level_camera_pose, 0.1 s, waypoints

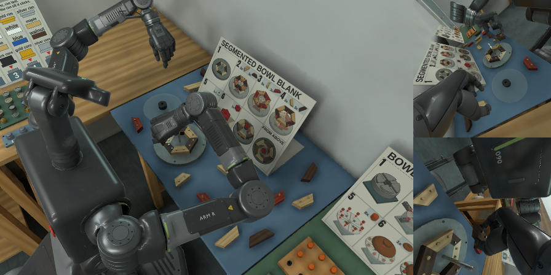R -154 825 643, -29 84 46, -82 2 -57, 11, tips 15 29 124, 15 64 125, 6 45 62, -10 43 56, -22 41 51. L -175 767 957, 0 100 0, -59 0 81, 22, tips 15 -21 124, 15 -72 125, 6 -44 74, -10 -40 66, -21 -39 60. Base. Camera 931, -1 79 61, 100 1 0
R462706411471584546418502443011t500500500i500500500m500500500r500500500l500500500 L456692489500600500441500581022t500500500i500500500m500500500r500500500l500500500 B500500500

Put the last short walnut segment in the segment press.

R464717412471584546418503443000t501515496i502485495m501499501l501499501 L456692489500600500440500580022r500500499
